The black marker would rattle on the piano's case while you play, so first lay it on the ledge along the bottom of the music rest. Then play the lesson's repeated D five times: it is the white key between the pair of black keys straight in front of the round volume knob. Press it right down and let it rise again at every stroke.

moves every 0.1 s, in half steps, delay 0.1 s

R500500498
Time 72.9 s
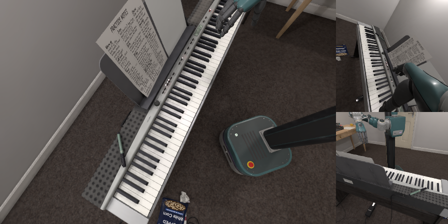C571 R554597359500600501405501469096t515488623i521606624m504606625r487607622l472604602e653553396

Rm500498500
Ri498500500m500481499r500489501l500498501
Ri496500500m500456485r500458494l502476507
Ri495500500m502445462r502437467l506446496
Rm502459456r503449447l507439468
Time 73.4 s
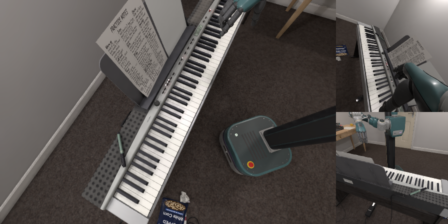C571 R554597360500600500405501469086t515488623i518605624m504573618r487577620l473589608e653554396

Ri498500500m502482469r502476456l505461455
Rl501489465
Rm500499494r500500496l500501484
Ri500499500m500500495r500501496
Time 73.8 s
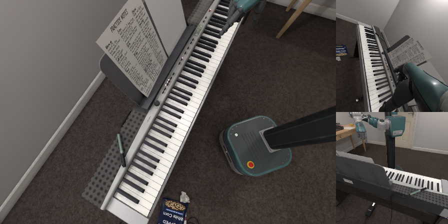C571 R554597360500600500405501469072t515488623i516605624m506544579r490539570l478539564e653554396

R491502489t500506501i500494501r500501496l501500497
R478506476498504500500t500511501i500489501
R456512462498506500500t500512501i500485501
R441518447496508498500t500513500i500486500
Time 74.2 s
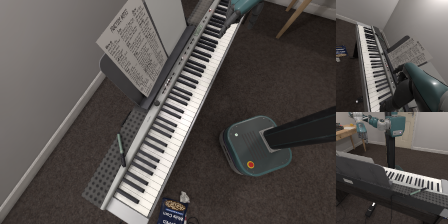C571 R551597357500600500404500471059t515496624i516596625m506544574r490540566l479539560e650553396

R426522437494508499500t500513500i500487500
R419524429494510501500t500513500i500487500
R417524427494512501500t500513500i500488500
R419524427494512501500t500511500i500494500
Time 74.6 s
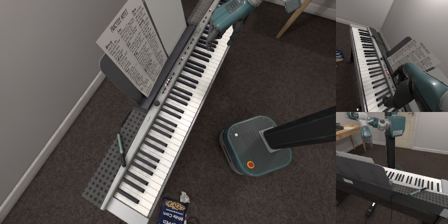C571 R534602343501600496402500478032t515513624i516577625m506544574r490540566l479539560e623553400

R426522435494510501500t500509500i500495500
R441518445496508500500t500502500i500495500l500500499
R452514454496506500500t501516496i502479495m500500498r500501498l500500498
R454514458496506502500t500502500i499499500m501500500r500501500l500500499e403650475
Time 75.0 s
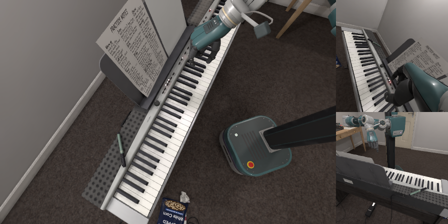C571 R522606333501600493401500483022t515521624i516571625m506544574r490540566l479539560e605566400

R443518451494508501500t501513497i501490497m500500499r500500499l500500499e390662444
R432520438496510500500t499494502i498510502m500500501r500500501l500500501
R425522427496510500500
R423522423496510500500m500500501r500500501
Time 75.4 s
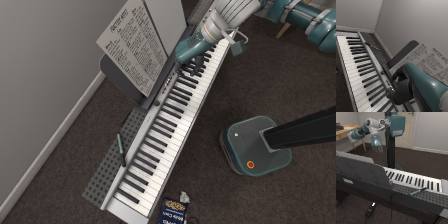C571 R509610323501599488401499490012t515528623i516566624m506544573r490540566l478539559e583596391

R421522425496510500500
R419524427494510501500
R419524427494510503500
R419526427494510503500
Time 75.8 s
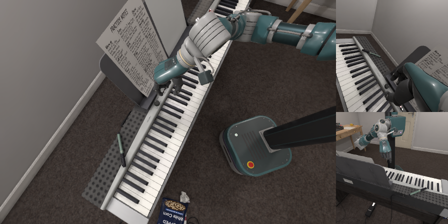C571 R492615308501599484400500497020t515523625i515571625m506544574r490540566l478539560e566607372

R419526427494510503500
R419526427494512503500
R417526427494512503500
R417526427494512503500
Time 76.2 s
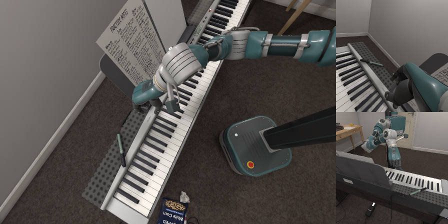C571 R476621293499598480400500505020t515523625i515571625m506544574r490540566l478539560e556611355

R419528429494510503500
R419528429494510503500
R421532431494510503500
R421536431496510502500
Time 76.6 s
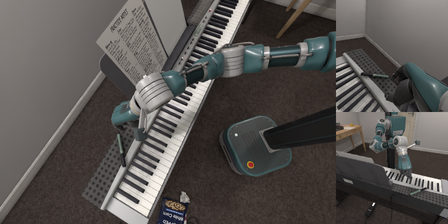C571 R459627279498597476401501512020t515523625i515571625m506544574r490540566l478539560e549609336

R435544444
R452550456
R474548478498502504500
R489540491
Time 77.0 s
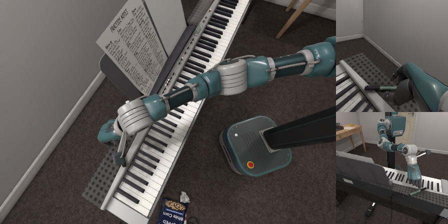C571 R447637268498597475401502515020t515523625i515571625m506544574r490540566l478539560e545604317

R498526502
hold
hold
hold
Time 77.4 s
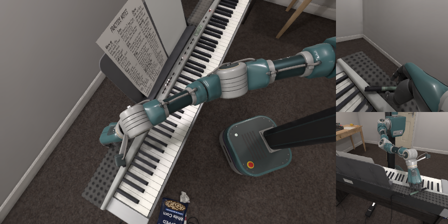C571 R446641267496597474401500515020t515523625i515571625m506544574r490540566l478539560e546605315

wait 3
R504496498
hold
hold
R504496500
hold
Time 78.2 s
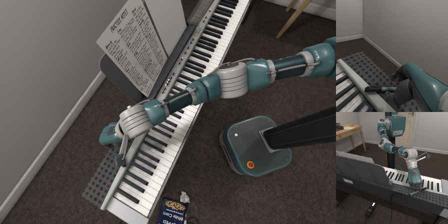C571 R446641267496597474401500515020t515523625i515571625m506544574r490540566l478539560e546605315

R504498500
R504504500
R504516500
R504530498
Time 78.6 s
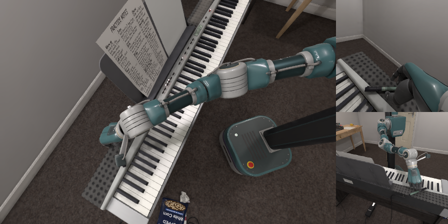C571 R446642267496597474401500515020t515523625i515571625m506544574r490540566l478539560e546605315

R504542498
R502542498
R502532498
R502516498
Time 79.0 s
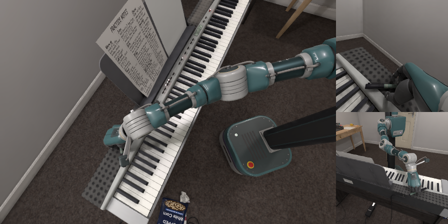C571 R446650267496597474401500515020t515523625i515571625m506544574r490540566l478539560e547608314

hold
R504506500502500500500
hold
hold
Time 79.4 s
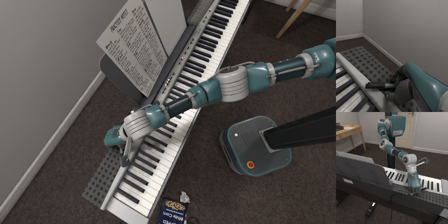C571 R446650267496597475401500515020t515523625i515571625m506544574r490540566l478539560e547608313

R504502500
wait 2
Rt500504500i500498500
Rt500506500i500496500
Rt500506500
Rt500506499i500496500
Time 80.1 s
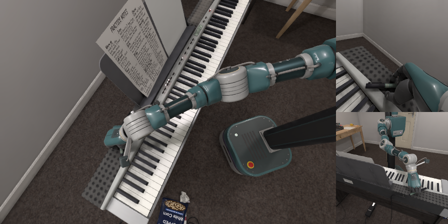C571 R446650267496597475401500515017t515524625i515570625m506544574r490540566l478539560e547608313

Rt500506499i500496500
Rt500505500i500496500
Ri500496500
Rt499503500i500495500
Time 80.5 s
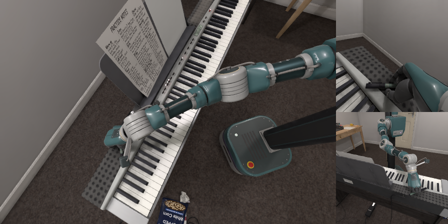C571 R446650267496597475401500515009t515530624i515565625m506544574r490540566l478539560e547608313

Rt499505500i500495500
Ri501495500
Rt500505500i501495500
Rt500502499
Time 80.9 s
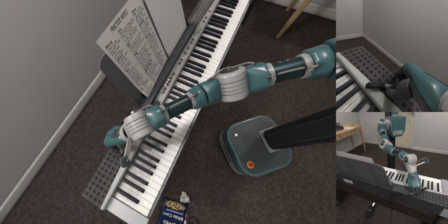C571 R446650267496597475401500515004t515533625i516560626m506544574r490540566l478539560e547608313

Rt500507498i500496499r500500499
Rt500512496i501492496m500500497r500500497l501500498
R504500500t501515495i502488495
R504492502m500500497r500500497l501501497
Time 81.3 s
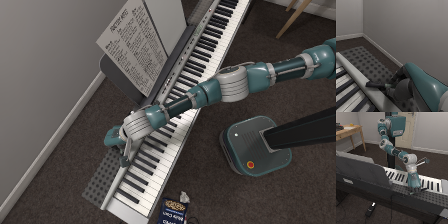C571 R446650267496597475401500515001t516534625i516558625m506544574r490540565l479539559e547608313

R504482502t500513496m500500497r500500497
R504462504t500508498i501493498m500500497l501500497e493484511
R504448504t499505499i500496499m500500497r500500497l500500498
R503446506m500500497l500500498
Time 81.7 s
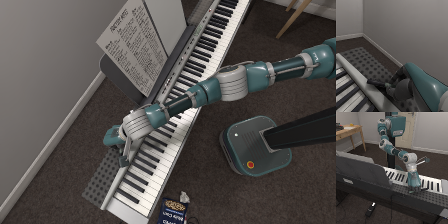C571 R446646267496597475401500515000t516536624i516558625m506544569r490540561l479540555e546606315

R504456502m500500497r500501498l500501498
R504472502
R504488500
hold
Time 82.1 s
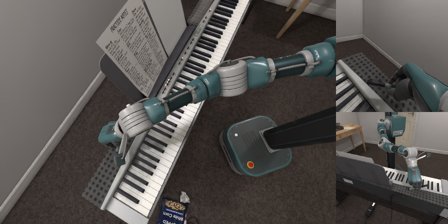C571 R446639268496597475401500515001t515535625i516558625m507544566r490541559l479540553e545604316

hold
hold
R515494515500504500500
R531488531500508502500
R547482552500514502500
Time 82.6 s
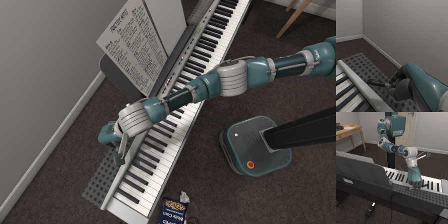C571 R447638269496597475401500517001t515535625i516558625m507544566r490541559l479541553e546607321

R556478563500518502500t500507498i501493498r500501499
R563478574500520500500t501508497i502492497m500501499l500501499
R566480582500520500500t501509497i502491497m500501498r500501498
R566484588502522500500t501510497i502490497l500501499e530518590
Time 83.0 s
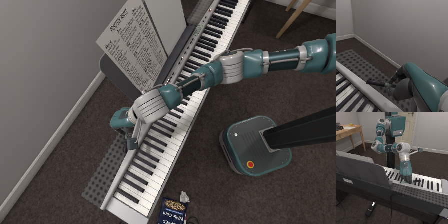C571 R457635281491597476404498527000t515536624i516558625m507544566r490542558l479541553e549613333

R565486590502522500500t500512496i501489496m500500498r499501498l500500499
R563488593502522500500i501488496l500500499
R561490593500522500500t501513496
R559492595500522500500
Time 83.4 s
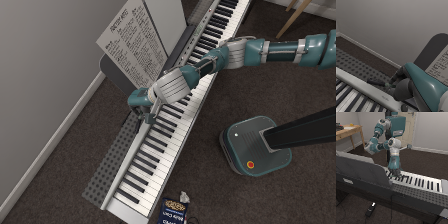C571 R469632299487597478409497542000t516536624i516557625m507545563r490543556l478542551e556616351

R559494595500522500500
R557496595502524500500
R555500595502524500500e553484577
R549508598502522500500
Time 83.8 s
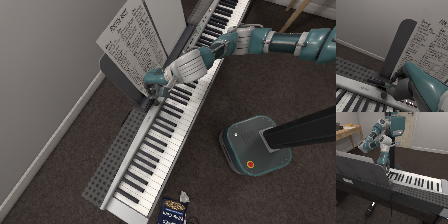C571 R481631318482596481417496555000t516536624i516558625m507545563r490543556l478542551e566617367

R541516599500522502500
R526528586500516500500t500510497i502489496
R513534571500510500500t500506498i501493498
R503532552t500505498i501495498m500500501r500500501l501500501
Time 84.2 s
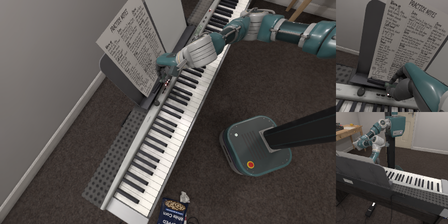C571 R489634337479596484426495567000t516536624i516557625m507545563r490543556l478542551e578613381

R501526536m500500502
R500512518r500500502l501499501
R501504506502500500500l500499501
hold
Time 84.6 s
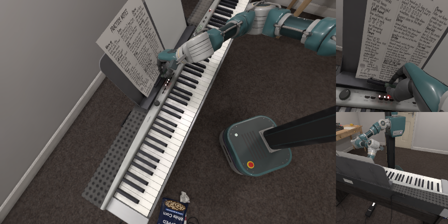C571 R489640345479596484427495568001t516536624i516558625m507545565r490543557l479541552e583611386

hold
R500508500500496500500
R496518500502494500500
R496526502502492500500
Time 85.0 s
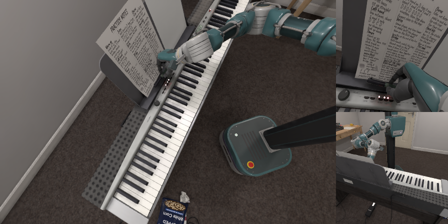C571 R488640345479597484426495567001t516536624i516558625m507545565r490543558l478541553e583611385

R498526500502492500500
R500520500
R502510500
R502504498
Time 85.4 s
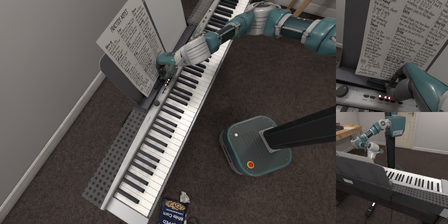C571 R488645346480597485423495563001t516536624i516558625m507545565r490543558l478541553e584612386

hold
hold
Rt500503499i501497499
Rt501500500i500499500
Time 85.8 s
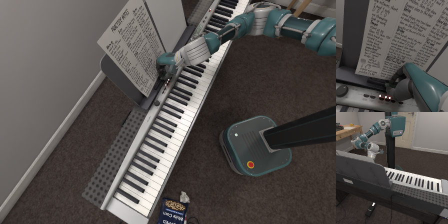C571 R488646346480597485423494563001t516536624i516558625m507545565r490543558l478541553e584612386

Rt500499500i500501500
Rt500498500i499502500
Rt500497500i500502500
Rt500496500i500503500
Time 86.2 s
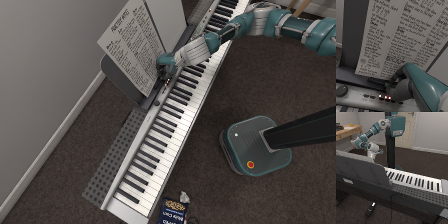C571 R488646346480597485423494563002t516535624i516560625m507545565r490543558l478541553e584612386

Rt500494501i500503500
Rt500493501
Rt500493501
hold
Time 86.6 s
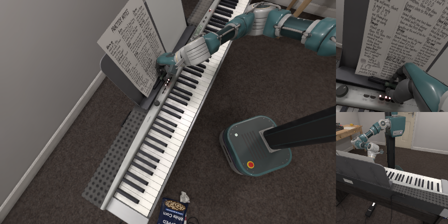C571 R488646346480597484423495563008t516531624i516563625m507545565r490543558l478541553e584612386

Rt500499500
Rt500502500
hold
hold
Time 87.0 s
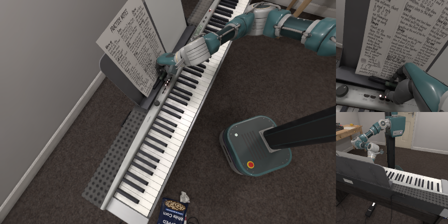C571 R488646346480597485423494563012t516528624i516564625m507545565r490543558l478541553e584612386

hold
R504484498i499500499
R506470495
R513454485502496500500m500500501r500499501l500500501
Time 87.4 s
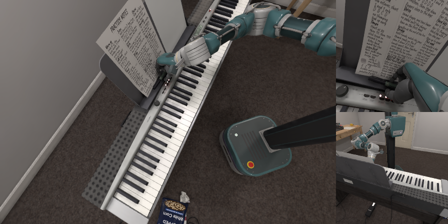C571 R488645346480597485423495563010t516529624i516563625m507545565r490543558l478541553e584612386

R519448468504492502500t499500500i500501501m500499505r500500502l501498503
R530454439508484503500i500501501m500500504r500500502l501498503e485492493
R538470412513476505500i500501501m499501504r500500502l501498503
R543486398514470505500m499499505r500500502l500500502
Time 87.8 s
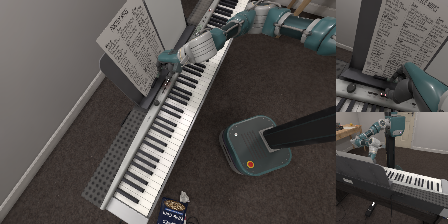C571 R492636337480597487418491557011t516529624i515565625m507544569r490542560l479539556e581610384

R545496395514468505500t500499500r500498504
R547502397514470505500l501500502
R549510399513470505500r500499503l501500502
R554524407513470505500m500501501r500500502
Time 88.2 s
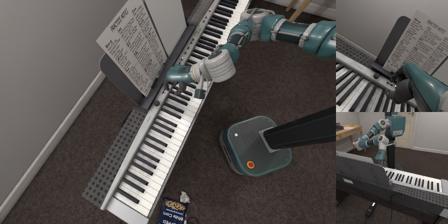C571 R499635320479597492410484540011t515528624i515565626m506543573r490540564l478539558e577615379

R557540420514470503500
R555552443512472503500e510518495
R549554461510478503500e517510508
R538546478504486504500e519508508
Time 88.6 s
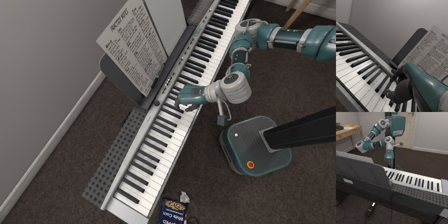C571 R510642303478597497404479519011t515528624i515565626m506544574r490540566l479539559e576621375

R529534483
R515518493500498500500
hold
hold
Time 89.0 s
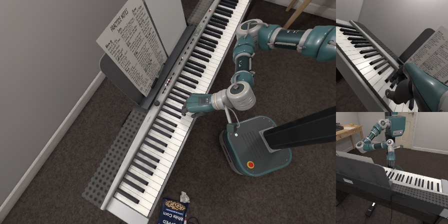C571 R515649300477597497403477512011t515528624i515565626m506544574r490540566l479539559e579623375

R502498498
hold
Rt504502500i500502500m500500501
Rt527513497i499525500m499502517r500499507l500500502
Rt546532485i502552491m498527545r499507532l499500515
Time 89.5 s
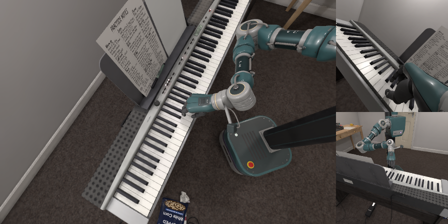C571 R515649300477597497403477512011t518529625i515567626m506544575r490540566l479539559e579623375

Rt545549469i508563480m498579544r494547553l492522540
Rt521557458i510551473m499599514r493592533l483563537
Rt497547463i509526482m500582482r494591502l480578512
Rt487529477l485560488
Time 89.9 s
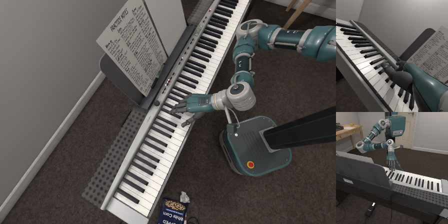C571 R515649300477597497403477512033t570585589i523636605m504630620r484606621l467578605e579623375

Rt490510493i501498502m500510491
Rt497495505i494477518m500479514r500495503l498505495
Rt495479512i490445527m500428519r502457517l502480511
Rt485465512i493421520m501400485r505414498l513438510
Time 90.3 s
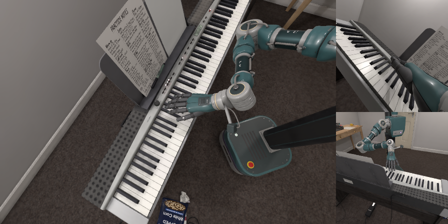C571 R515649300477597497403477512019t558599579i522627613m504639615r483634607l458618590e579623375

Rt472457503i497432506m502420458r507415461l518426483
Rt471461497i501461497m502464457r506448451l515445461
Rt479474494i500489498l510479465
Rt491490496i500497499m500498493
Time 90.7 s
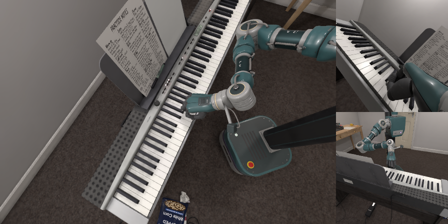C571 R515649300477597497403477512000t530552585i517551626m506544581r490540575l476540571e579623375

Rt496498497i500496499m500499495r500500494l501499494
R502508500t499499498l500500496
R502524500r500501496
R504540500t499499498
